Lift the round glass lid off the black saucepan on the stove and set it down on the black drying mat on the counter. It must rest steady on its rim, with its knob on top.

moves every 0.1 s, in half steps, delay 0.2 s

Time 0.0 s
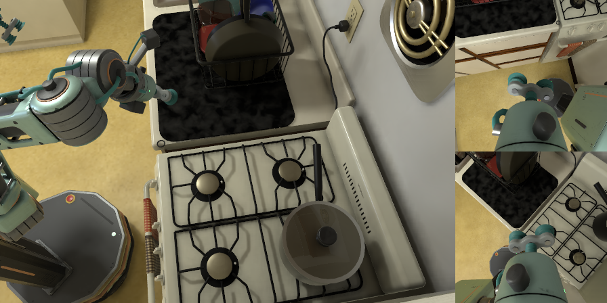C562 R465633353530584545589493454040e386612318 L357655421555583496477511403040e257628434

hold
R507504491500504502500
R520512480502508502500
R535520467507526507500
R546524456513550515500
R548526454518570521500
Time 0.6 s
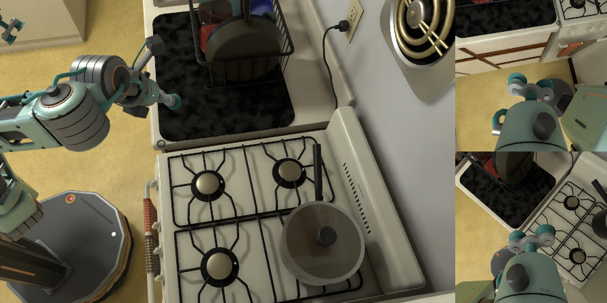C562 R469635349532584544584496447040e387612317 L357655421555583496477511403040e257628434

R544524456522578520500
R541520460526580518500
R539520463528582518500e494502527
R539522463530582518500e503506532
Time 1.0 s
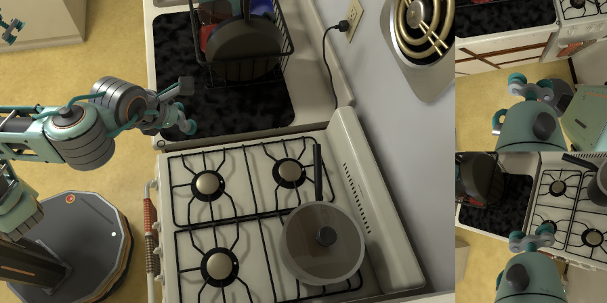C562 R478640340540583539551515415040e388612318 L357655421555583496477511403040e257628434

R541522462531580515500e509508537
R541522460535580513500e508508529
R541520460537580511500
R539520461539578509500
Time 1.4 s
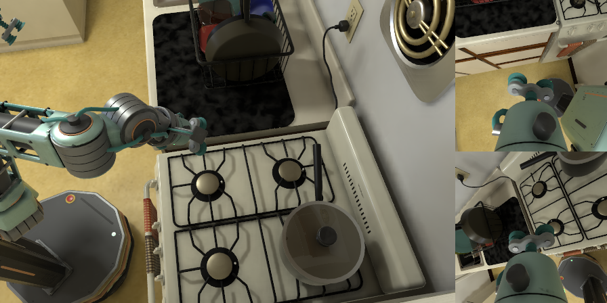C562 R487645331552580530487542410040e389614325 L357655421555583496477511403040e257628434

R539520461541576507500
R539522463543576506500
R541522462545576504500e513506513
R541522462546574502500e517510517
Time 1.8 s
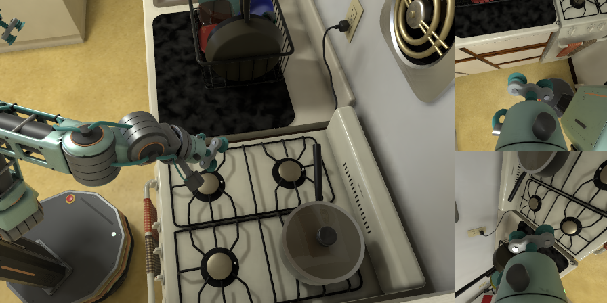C562 R496649323562576521442562448040e390614326 L357655421555583496477511403040e257628434

R539522463548572500500e517508509
R539522463550572498500
R539522461552570496500
R539522461554568493500
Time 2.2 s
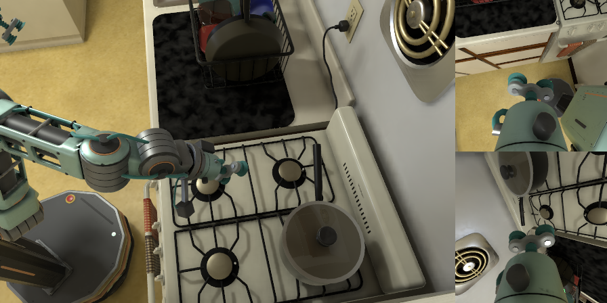C562 R504654315570570512429570508040e393616327 L357655421555583496477511403040e257628434

R541520462555568491500
R541522462557566491500e528510504
R539522463559564489500e530512503
R543522460557560487500
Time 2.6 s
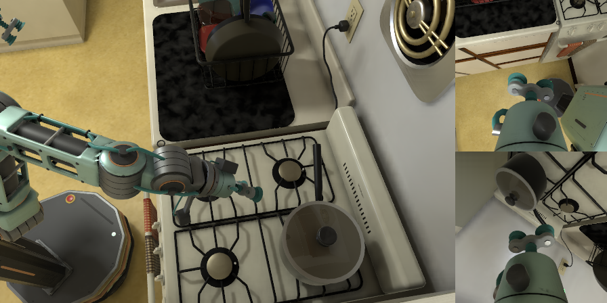C562 R513658307577564502451557566040e398617326 L357655421555583496477511403040e257628434

R546526454555556485500
R544524454543542486500
R539520463525524492500
R524514476512512497500
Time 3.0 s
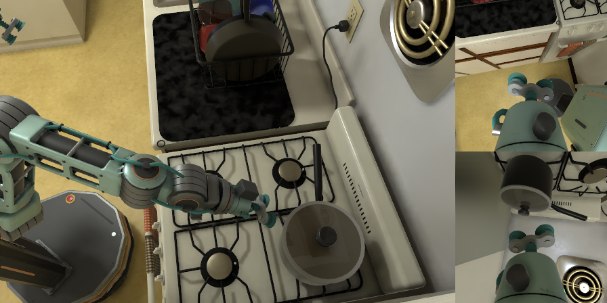C562 R522664298582557494487528595040e405620321 L357655421555583496477511403040e257628434

R509506491
hold
hold
R500500498
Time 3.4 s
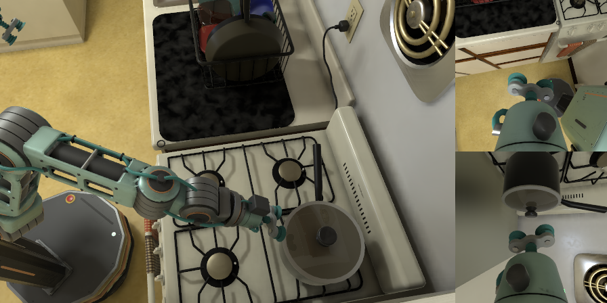C562 R526666295583556493493523597040e409621319 L357655421555583496477511403040e257628434

R507510493500498504500
R515520489501498512500
R525530484504496526500
R528538480507494538500
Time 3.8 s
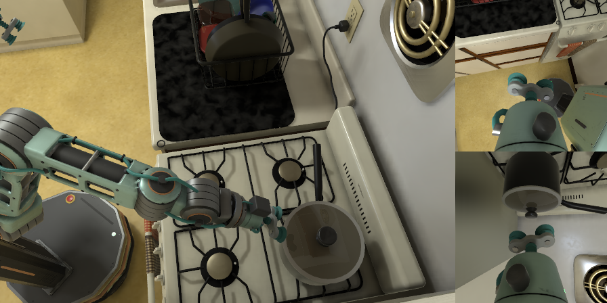C562 R527667293580559494491523597040e411622317 L357655421555583496477511403040e257628434

R532544477510492547500
R532548479512490551500
R533554483512490551500
R529556486510492549460
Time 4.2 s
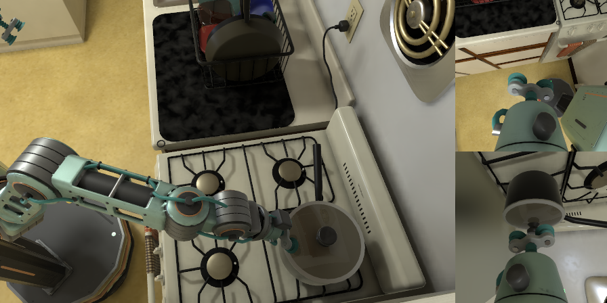C562 R534676290558582502480512597040e426633303 L357655421555583496477511403040e257628434

R523552490507494536500
R516548495504498520500
R510534501
R506520503
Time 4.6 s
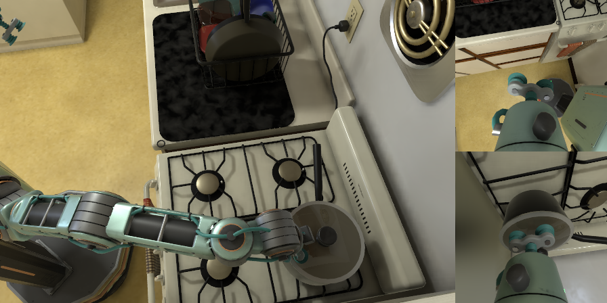C562 R539688288533594508474501597000e442655292 L358655421555583496477511403040e257628434

R502508502
R502504500502500500500
R502502500
hold
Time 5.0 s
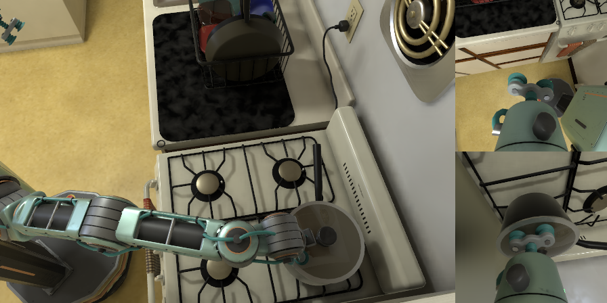C562 R540691288533594509474500597000e443657292 L357655421555583496477511403040e257628434

R504498500
R504480500
R500456504
R478436530500498498500
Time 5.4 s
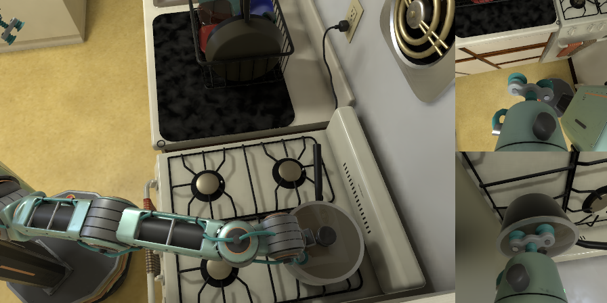C562 R540689288532594509474500597000e444659292 L357655421555583496477511403040e257628434

R453426558500494496500
R428440580500492496500
R415464589500490498500
R413486592500486500500
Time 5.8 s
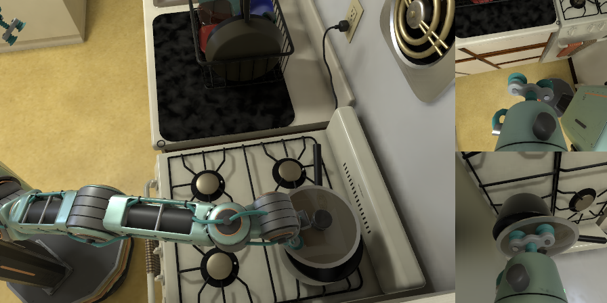C562 R531677299532594509471500596000e434643298 L357655421555583496477511403040e257628434

R417498591502484500500
R419504591502484500500
R419504591502484500500
R418500593502484500500
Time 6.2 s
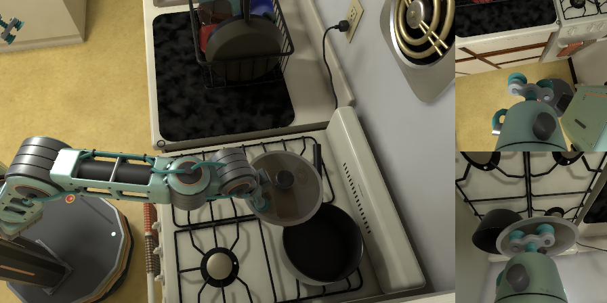C562 R512675318531594512462501592000e417625311 L357655422555583496477510403040e258628434

R416500595500486500500
R412502598500486498500
R412508598502484498500
R418522595502484500500
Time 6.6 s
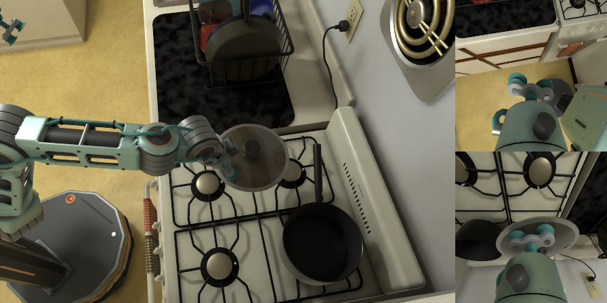C562 R494676338529594515452501588000e401617322 L357655421555583496477511403040e257628434

R423534591502484500500
R427542590502484498500
R427548590502484498500
R429556590502486498500
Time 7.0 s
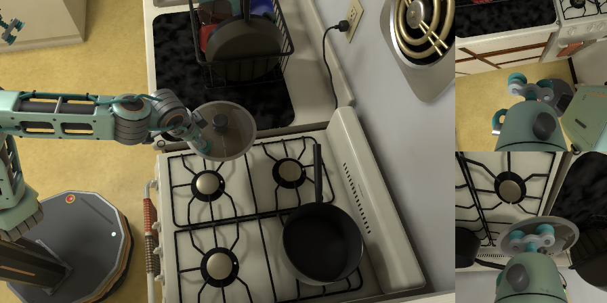C562 R477683357527594519443500582000e388615332 L358655421555583496477511403040e257628434

R433562586504486498500
R437566584504486498500
R439570581504488500500
R446578577502492500500
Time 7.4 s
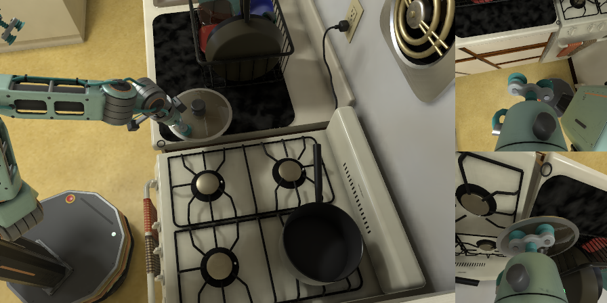C562 R463696376526594522434501576000e381617342 L357655421555583496477511403040e257628434

R458586568502496498500
R478574546
R494556523
R502528506
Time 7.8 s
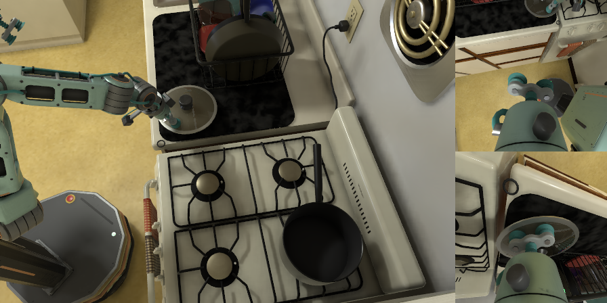C562 R454713390525594522432501573000e380623354 L357655422555583496477511403040e257628434

R502508500
hold
hold
R500498502504500498500
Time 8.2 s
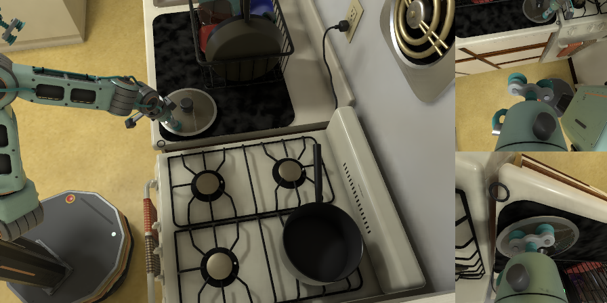C562 R454717391525594523432500573000e381624355 L357655421555583496477511403040e257628434

R500502504
R500506504
R502506506
R502508506
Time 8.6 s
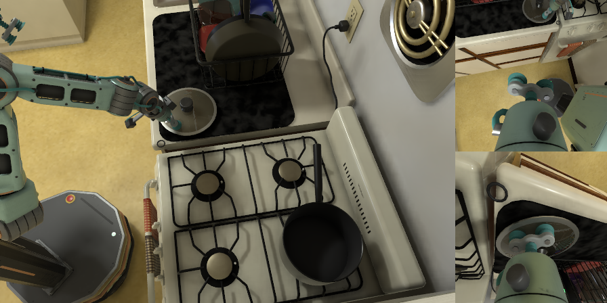C562 R454718392525594523432500573000e382624356 L357655421555583496477511403040e257628434

R500508504
R500510500
R500510498
R500510498
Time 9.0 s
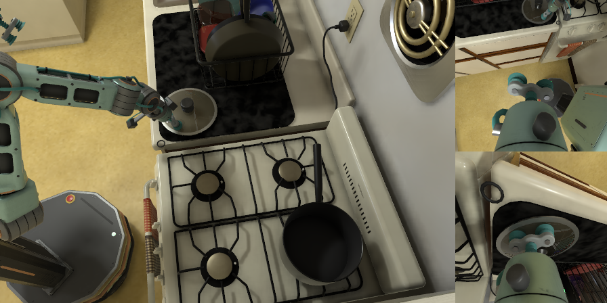C562 R455720393525594524432500573000e383625357 L357655421555583496477511403040e257628434

R500498500
hold
hold
hold
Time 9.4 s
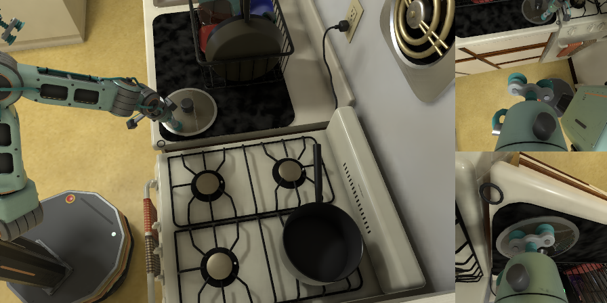C562 R455720393525594524432500573000e383625357 L357655421555583496477511403040e257628434

hold
hold
R500500498500500498530
hold
hold
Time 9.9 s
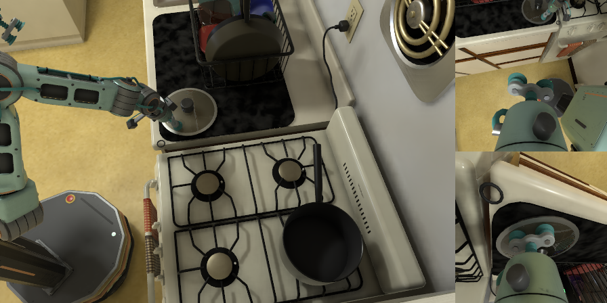C562 R455720393525594524432500573000e383625357 L357655421555583496477511403040e257628434

hold
R500500500
hold
Re511494485
Re531482457
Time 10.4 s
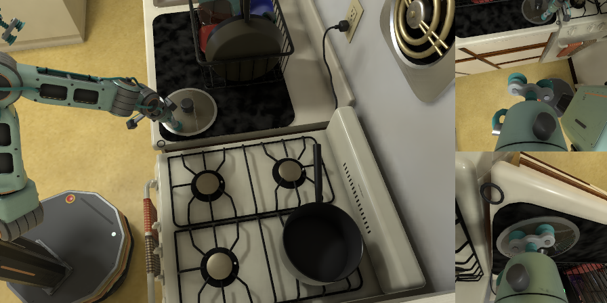C562 R455720392526594524432500573040e382625357 L357655421555583496477511403040e257628434

R500498500e545476436
Re554478427
R500498500e560486427
Re562494429
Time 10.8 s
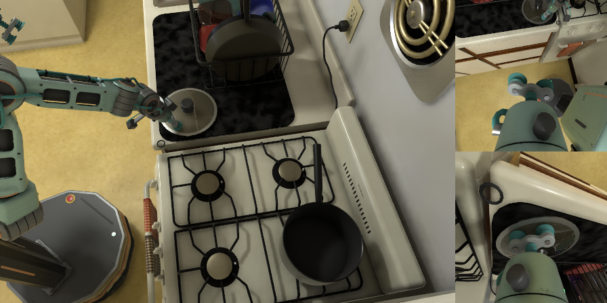C562 R455720393526594524432500573040e391621345 L357655421555583496477511403040e257628434

R500498500e565502432
R500496500e567510434
Re569518438
Re570528444
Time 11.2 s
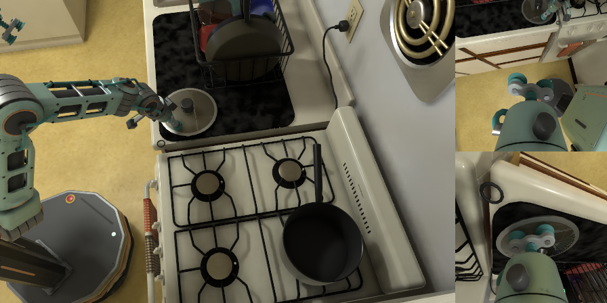C562 R455720393525594524432500573040e405621331 L357655421555583496477511403040e257628434

R502500500e570534448
Re570540454
Re567546460
R500498498e565552464
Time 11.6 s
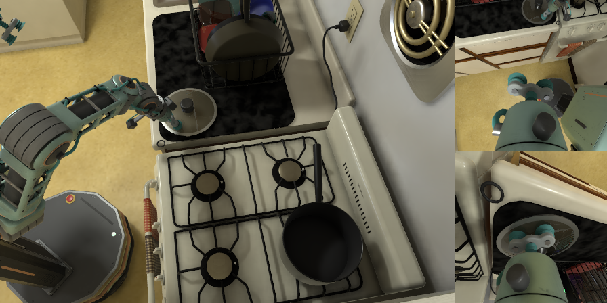C562 R455720393525594524431500573040e420628320 L357655421555583496477511403040e257628434

R500498498500502500500e562558471
Re558560477
R502500500e555562483
R500492496e535542487
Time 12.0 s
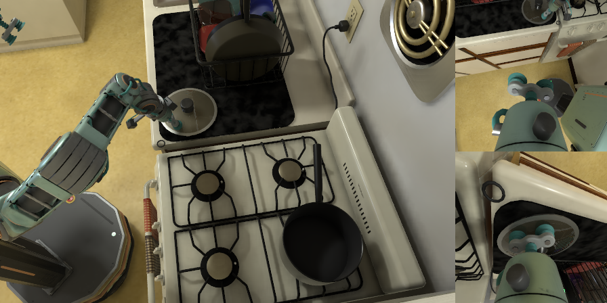C562 R454720393525594524432500573040e433640313 L357655421555583496477511403040e257628434

R496480494
R487460489509500489500
R481440484520500476500
R476430478529500467500
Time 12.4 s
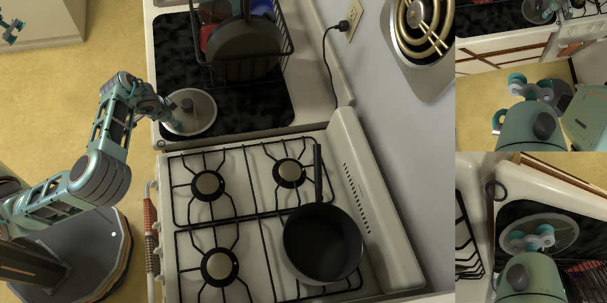C562 R454717392526594524432500573040e436644309 L358655421555583496477511403040e257628434

R476428476535500463500e492498430
R476432478537500461500e495506438
R478438480533500463500e492502451
R481450484524500474500e487496467
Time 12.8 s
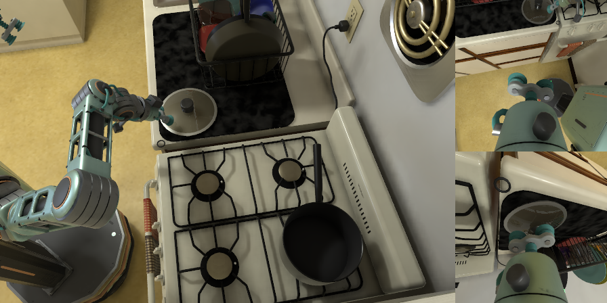C562 R449702387547577544432500573040e434643295 L357655421555583496477511403040e257628434

R485462489513500485500e488492479
R492478495505500494500
R498492498
hold
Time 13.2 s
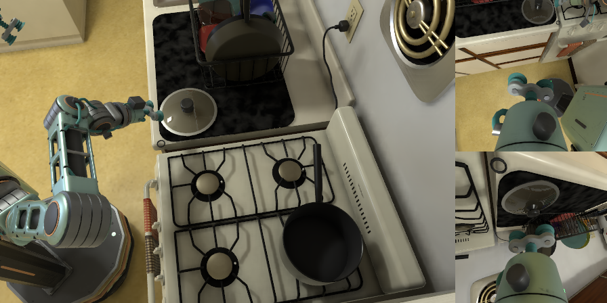C562 R446693384558560555431500573040e432642289 L357655421555583496477511403040e257628434

hold
hold
hold
hold
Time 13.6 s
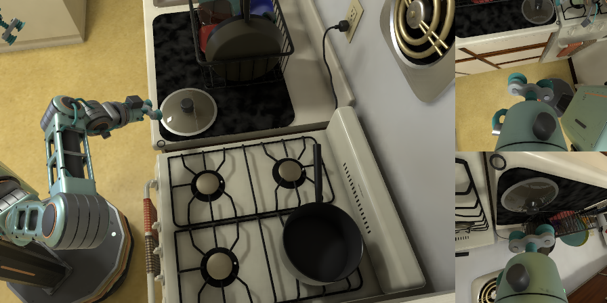C562 R446692384558560555431500573040e432642289 L357655421555583496477511403040e257628434

hold
hold
hold
hold
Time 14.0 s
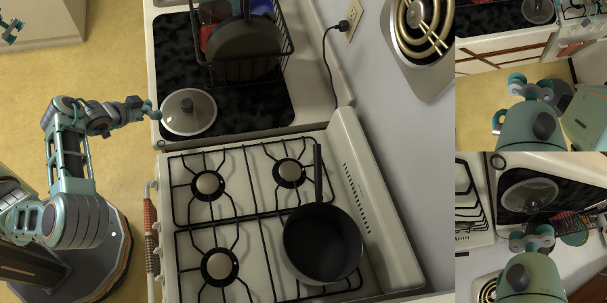C562 R446692384558560555431500573040e432642289 L357655421555583496477511403040e257628434

hold
hold
hold
hold
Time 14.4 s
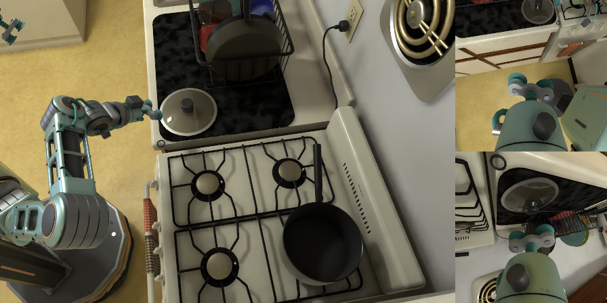C562 R446692384558560554431500573040e432642289 L357655421555583496477511403040e257628434

done
